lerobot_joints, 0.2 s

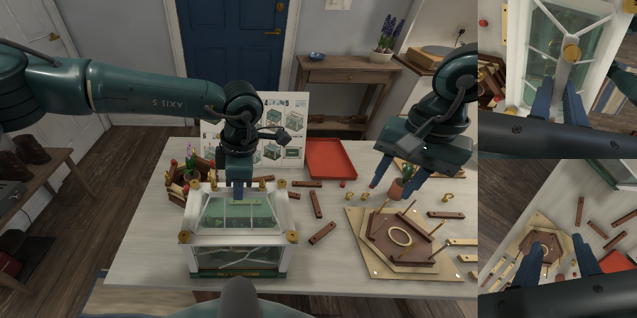R joints 128 63 -124 118 -75 84 87, 387 -286 323, -1 0 -100, 62 78 -1, 40. L joints 101 13 -105 93 -79 78 -13, 429 1 258, -2 2 -100, -100 1 2, 16. Torso joints 501. Base. Head 0 42. Camera 112 0 635, 74 0 -67, 0 -100 0
{"right_j1.pos": 127.5, "right_j2.pos": 63.2, "right_j3.pos": -123.7, "right_j4.pos": 117.8, "right_j5.pos": -74.9, "right_j6.pos": 83.8, "right_j7.pos": 87.3, "right_grip.pos": 36, "left_j1.pos": 101.3, "left_j2.pos": 12.9, "left_j3.pos": -105.5, "left_j4.pos": 93.4, "left_j5.pos": -78.8, "left_j6.pos": 78.0, "left_j7.pos": -12.7, "left_grip.pos": 15, "t1.pos": 500.7, "forward.pos": 0.0, "left.pos": 0.0, "turn_left.pos": 0.0, "pan.pos": 0.0, "tilt.pos": 41.9}

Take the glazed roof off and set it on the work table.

{"right_j1.pos": 127.5, "right_j2.pos": 63.2, "right_j3.pos": -123.7, "right_j4.pos": 117.6, "right_j5.pos": -74.9, "right_j6.pos": 83.8, "right_j7.pos": 87.2, "right_grip.pos": 36, "left_j1.pos": 101.4, "left_j2.pos": 12.8, "left_j3.pos": -105.6, "left_j4.pos": 93.5, "left_j5.pos": -79.1, "left_j6.pos": 77.8, "left_j7.pos": -12.0, "left_grip.pos": 9, "t1.pos": 500.6, "forward.pos": -0.1, "left.pos": -0.2, "turn_left.pos": 0.0, "pan.pos": 0.1, "tilt.pos": 41.9}
